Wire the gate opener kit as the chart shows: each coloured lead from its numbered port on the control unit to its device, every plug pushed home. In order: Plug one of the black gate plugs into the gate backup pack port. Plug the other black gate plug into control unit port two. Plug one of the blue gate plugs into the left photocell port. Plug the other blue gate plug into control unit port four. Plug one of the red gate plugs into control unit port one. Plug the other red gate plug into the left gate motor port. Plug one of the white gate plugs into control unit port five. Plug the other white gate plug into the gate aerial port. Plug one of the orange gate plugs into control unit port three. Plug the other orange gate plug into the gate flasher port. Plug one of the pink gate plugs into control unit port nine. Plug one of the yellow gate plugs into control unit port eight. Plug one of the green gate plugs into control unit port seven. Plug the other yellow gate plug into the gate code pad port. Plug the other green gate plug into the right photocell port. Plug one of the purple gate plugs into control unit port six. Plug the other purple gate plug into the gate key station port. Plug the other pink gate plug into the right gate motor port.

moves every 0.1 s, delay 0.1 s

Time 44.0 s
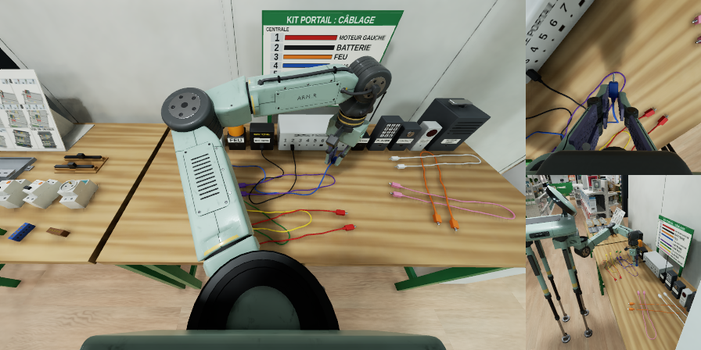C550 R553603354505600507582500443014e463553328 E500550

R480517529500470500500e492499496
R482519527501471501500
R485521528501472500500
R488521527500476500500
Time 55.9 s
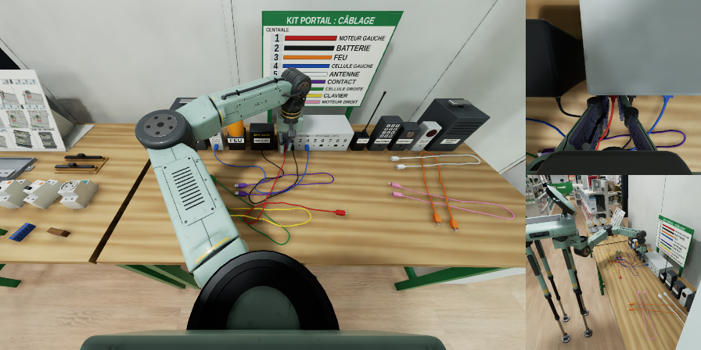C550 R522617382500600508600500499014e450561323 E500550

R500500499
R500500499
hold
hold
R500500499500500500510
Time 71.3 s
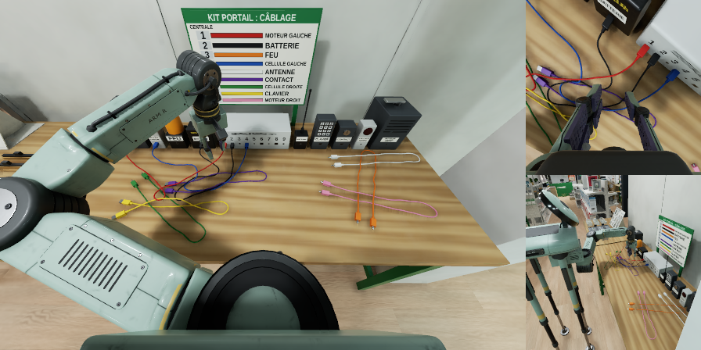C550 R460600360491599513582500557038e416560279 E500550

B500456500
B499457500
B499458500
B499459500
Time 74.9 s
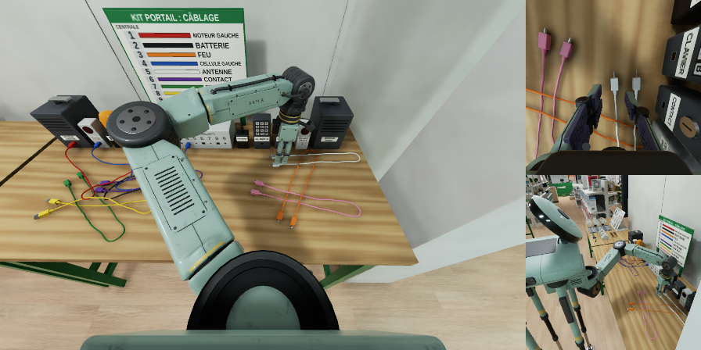C550 R515614367491600499495500600038e445554317 E500550

hold
hold
hold
hold
R500507500500500500485
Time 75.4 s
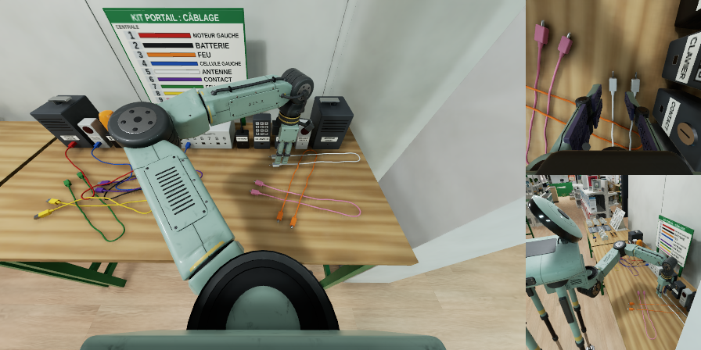C550 R515614367491600500493500600038e445554317 E500550

R500514499
R500518499
R500517499
R500512500
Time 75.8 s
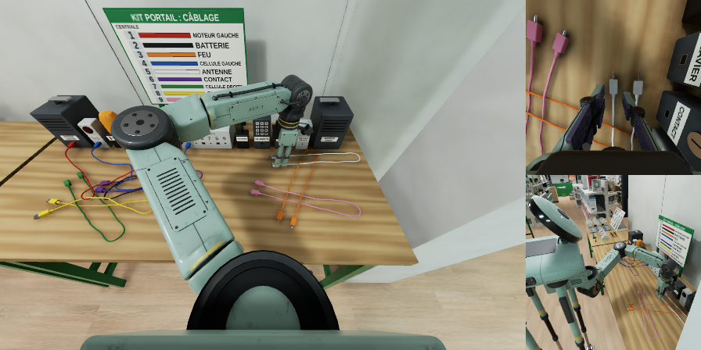C550 R515621367491600500492500600023e445558318 E500550

R500506500500501500477
R500504500
R500502500500500500500
R500501500
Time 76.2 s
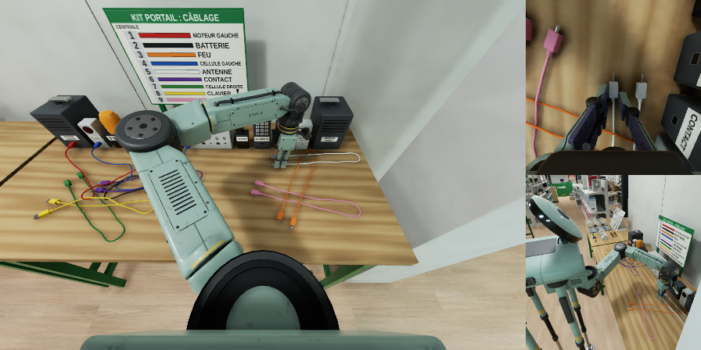C550 R515623367491600500493500600015e444559318 E500550

hold
hold
R500492500
R498483500500501500500
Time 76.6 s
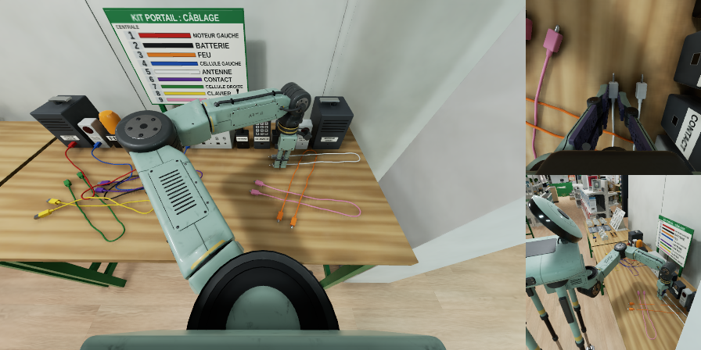C550 R515622367491600500493500600014e444558318 E500550

R488476500500507500500e494487491
R475475501500514500500
R461482501500521500500
R452493502499526500500
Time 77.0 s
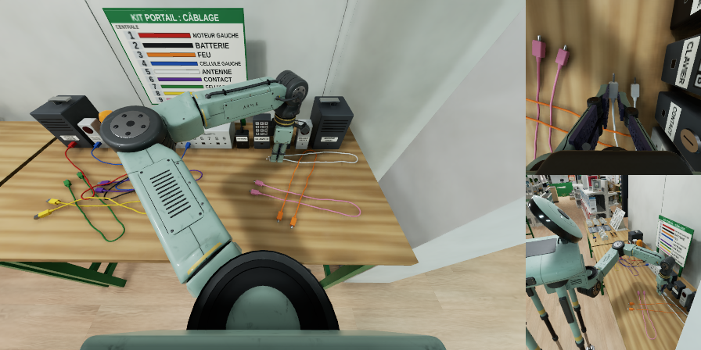C550 R506612367492600502512499599014e438555312 E500550

R446499502499528500500e470509471
R447500502500528500500e472507469
R446499502501528501500e475506469
R447500502500528501500e478509471
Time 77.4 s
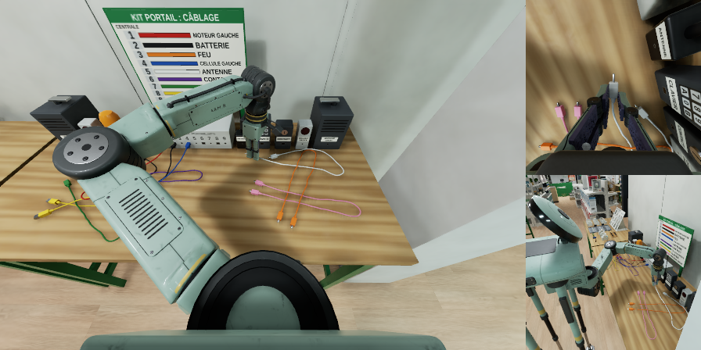C550 R483612368493600505551499586014e426559299 E500550

R446500502500529501500e480511472
R447500502500529501500e482512473
R448500502500528500500e485510475
R446500502500528500500e487509476
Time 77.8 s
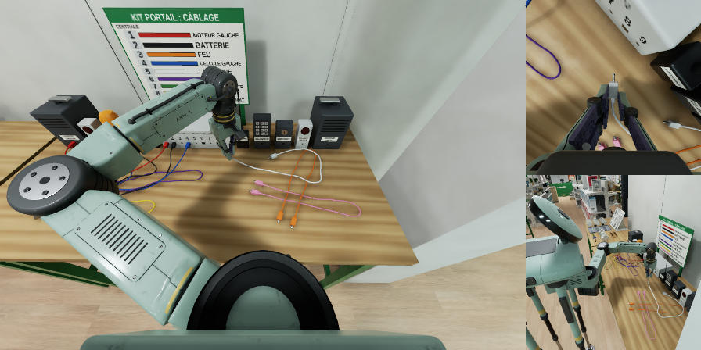C550 R463612369495600507579500562014e418564287 E500550

R446500502500529501500e489509478
R448500502500528501500e492507483
R452502506500527501500e495507489
R460505510500524501500e498507496
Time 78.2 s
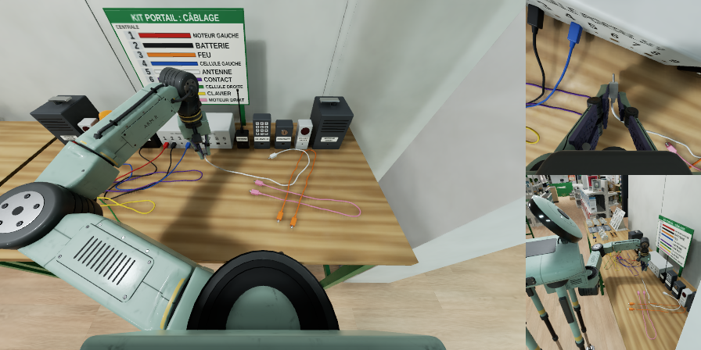C550 R438612371499600508598499520014e414568280 E500550

R473508514500519501500
R488510516500514501500
R497509513
R500505508501502500500
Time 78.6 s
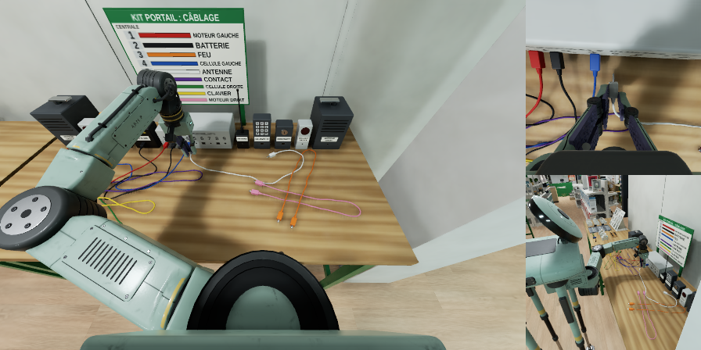C550 R430616376500600508600500499014e415570283 E500550

R501501504
R501500501
hold
hold
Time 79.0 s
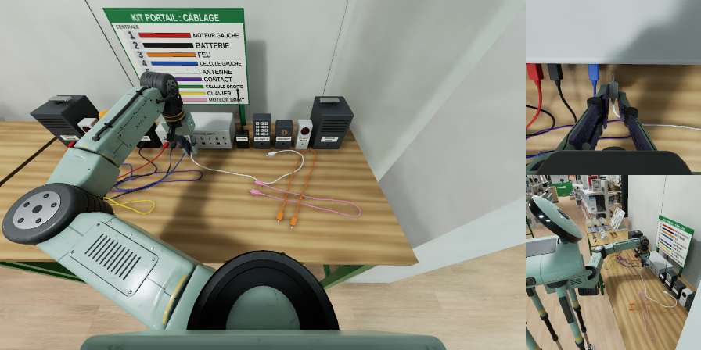C550 R430616377500600509600500499014e415571284 E500550

hold
R500500504
R500500507
R501500508
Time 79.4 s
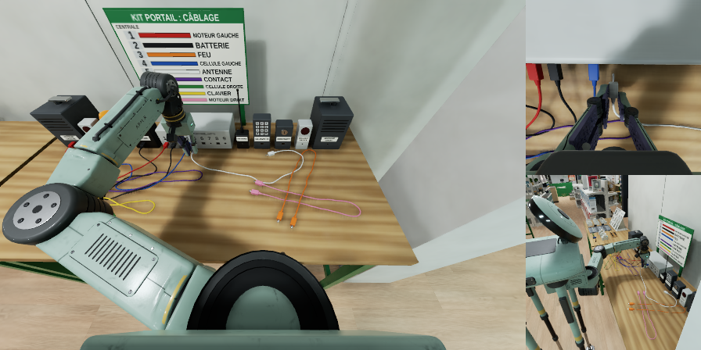C550 R430616378501600509600499499014e416571285 E500550

R500500507
R500500507
R500500507
R500500507
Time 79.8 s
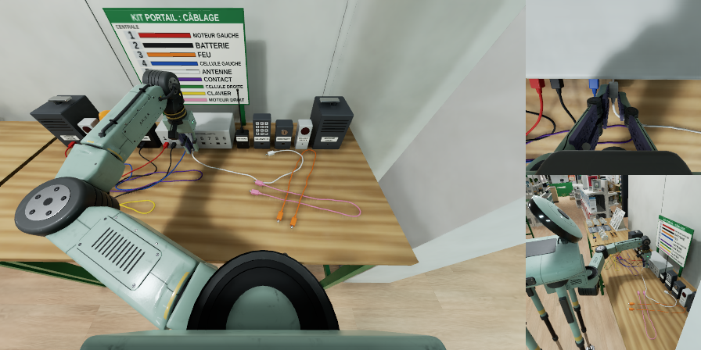C550 R430616381501600509600499499014e418571288 E500550

R500500508
R500500509
R500500509
R500501509
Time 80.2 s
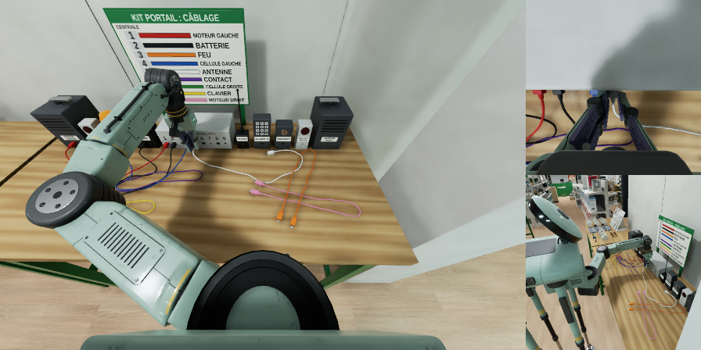C550 R430616384501600507600499499014e419571291 E500550

R500501510502500501500
R500501506e501495501
R500501504e500496500
R500501503
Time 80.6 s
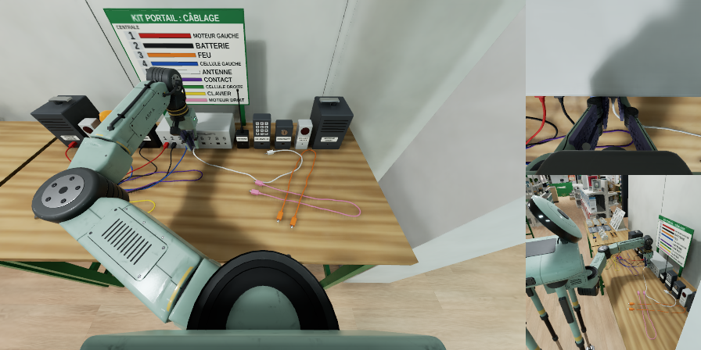C550 R430616385500600507600500499014e419569292 E500550

R500501501
R500501500
R500500499
hold
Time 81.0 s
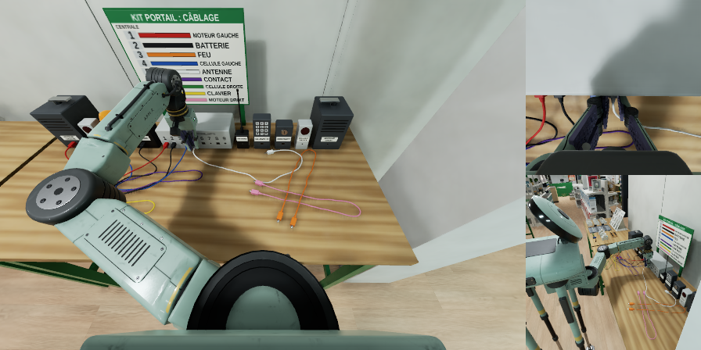C550 R430616385500600509600500499014e419570291 E500550

R500500499
hold
hold
R500500499500500500510
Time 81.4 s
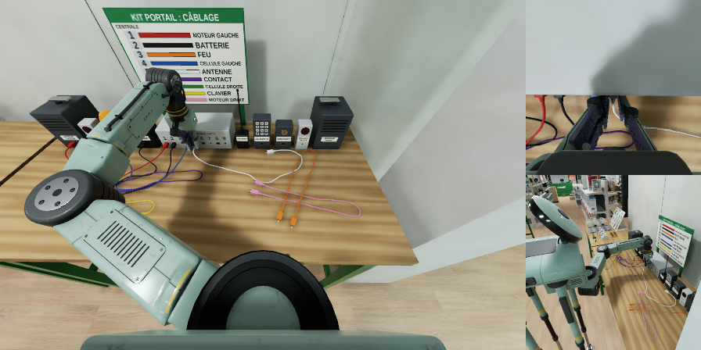C550 R430616384500600509600500499014e419570290 E500550

R500500499500500500505
R500500499
hold
R500495499
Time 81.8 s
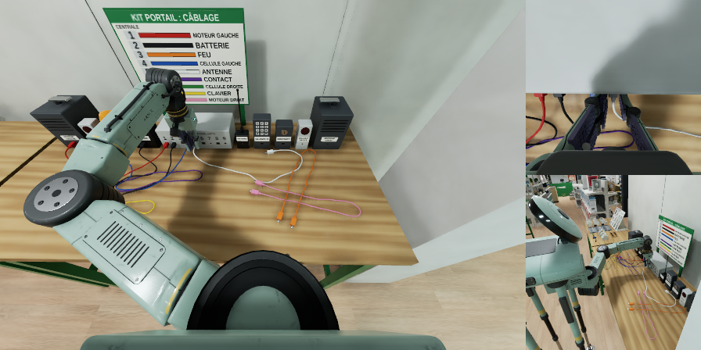C550 R430616384500600509600500499019e419570290 E500550

R500484498
R504472496499501500500
R511463495499502500500
R523467494499503500511e504481500
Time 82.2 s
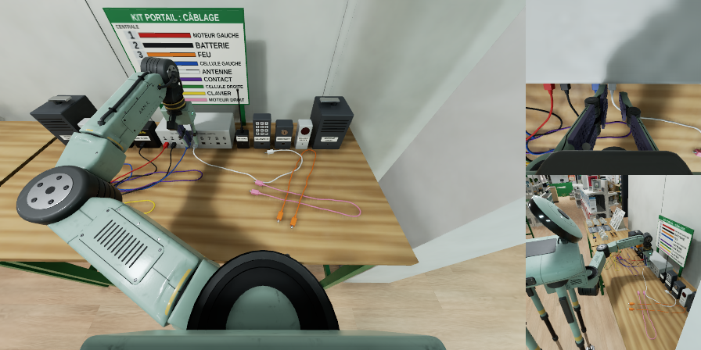C550 R434603382500600509600500497019e419565290 E500550

R539479492499504500500e504486502
R549491492499504500500e504494505
R553498493499505500500e505497508
R553500493499505499500e507497511
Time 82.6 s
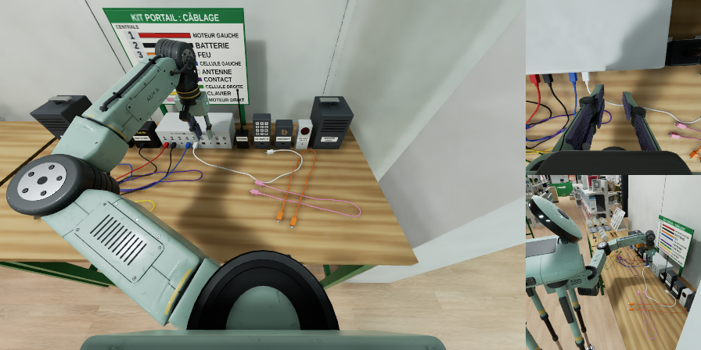C550 R454600379500600508600501490030e421561292 E500550

R554500492499504499500e508497512
R554500492499504500500e510497515
R552500493499505500500e512496517
R552500493498505499500e514497519
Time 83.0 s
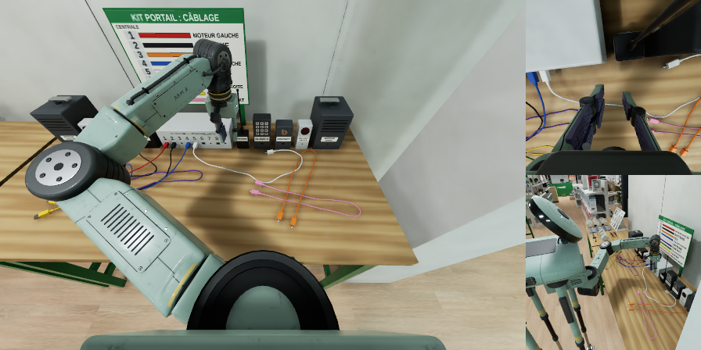C550 R477600375500600506599501484030e426559299 E500550

R552500493498504499500e516496520
R553500492499504500500
R553500492499505500500
R552502493499505499500e522497523
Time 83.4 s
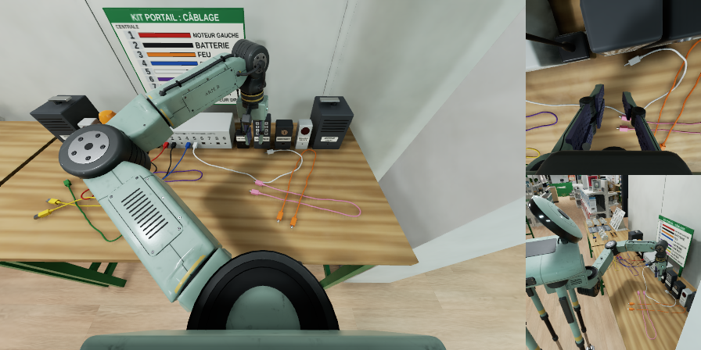C550 R497600372500600505598501478030e434558308 E500550

R552505493499505499500e524497523
R551511492499504500500e525501523
R549518493500504500500e526504523
R546522494500505500500
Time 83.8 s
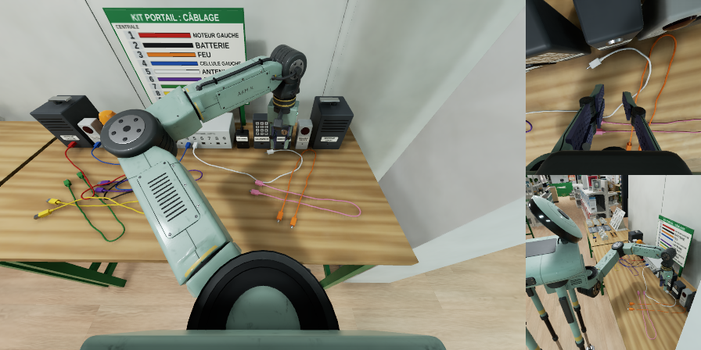C550 R522606369500600503596501471030e445557318 E500550

R539523495499505499500
R533521496499504499500
R526517498499504500500
R517511499500504500500
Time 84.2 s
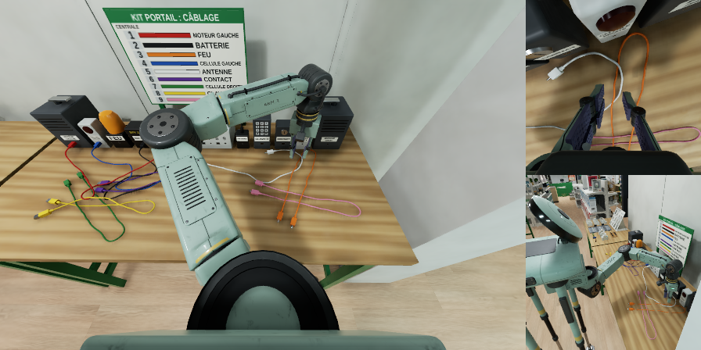C550 R535614367500600502594500465030e454562325 E500550

R510506500500503500500e507501504
R505503500e504498502
hold
hold
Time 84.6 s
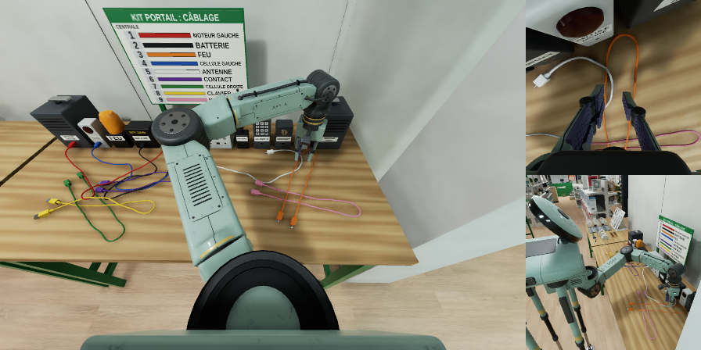C550 R537615367500600502593500463030e456562327 E500550

hold
hold
hold
R500507500499501500485
R499514500
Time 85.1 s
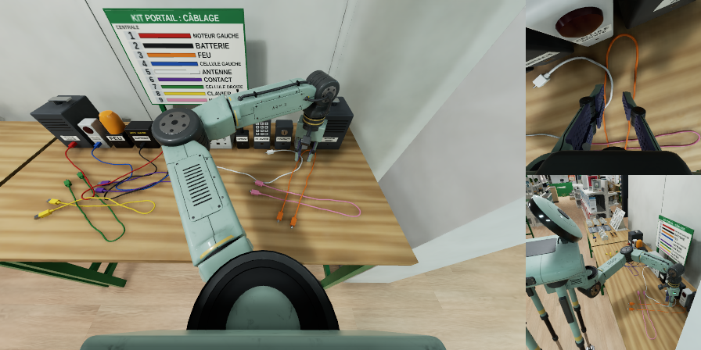C550 R537617367500600501593500462029e456563327 E500550

R499518500499501500500
R499516500499501500500
R500511500
R500507500
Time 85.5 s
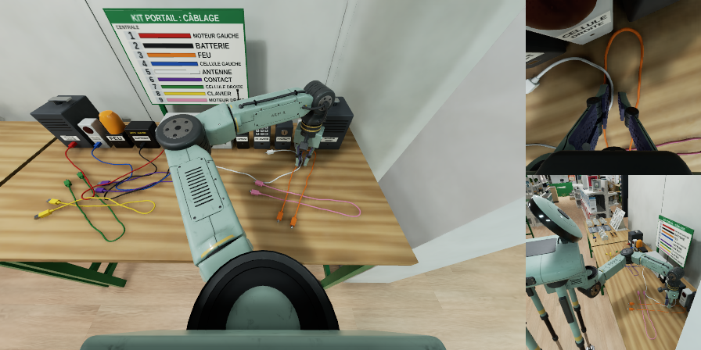C550 R537623367500600500592500461015e456567327 E500550

hold
hold
R500502500500500500485
hold
hold
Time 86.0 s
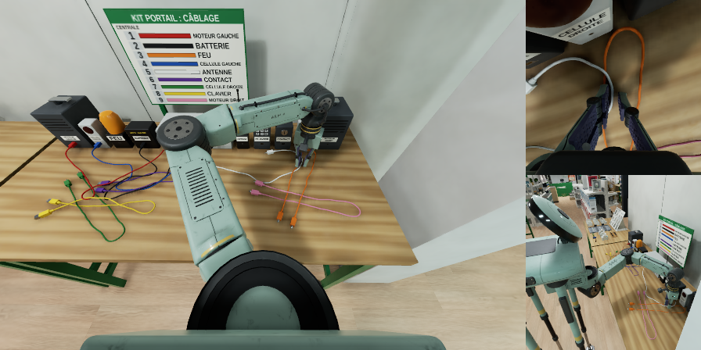C550 R537623367500600500592500461011e456567327 E500550

hold
R501501499
hold
hold
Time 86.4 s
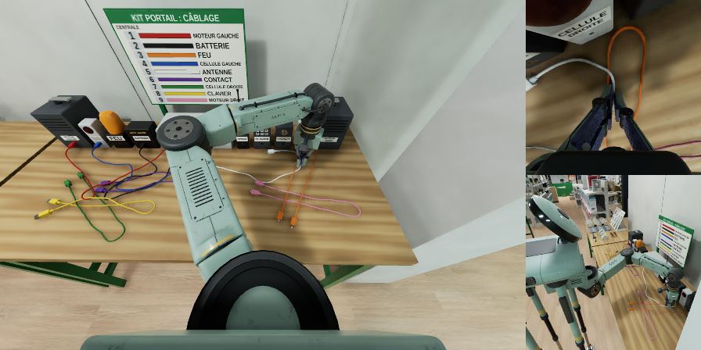C550 R537624367500600500592500461002e456567327 E500550

hold
hold
hold
hold
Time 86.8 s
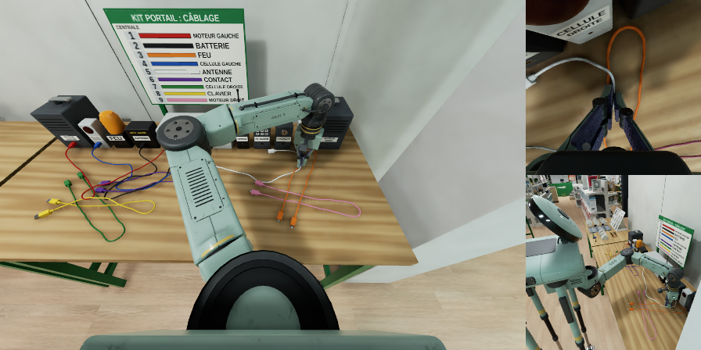C550 R537624367500600500592500461002e456567327 E500550

hold
R500496498500496500500
R500492494500492500500
R497492483500489500500e493490494
R494494472500487500500e486491490
